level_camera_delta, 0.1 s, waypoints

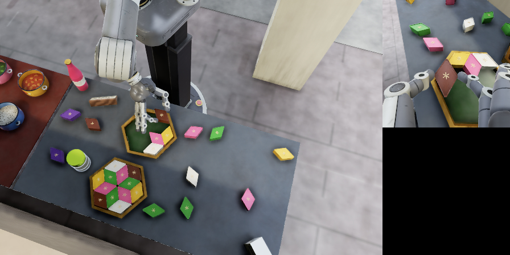R -118 1145 569, 53 69 -49, -67 0 -74, 51, tips 0 -38 176, 30 116 165, 0 36 178, -30 116 165. Camera 2034, 1 92 40, 100 -2 0

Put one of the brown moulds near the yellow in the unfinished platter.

R500503501500499500485t500502500i500504496m500497499r500504496
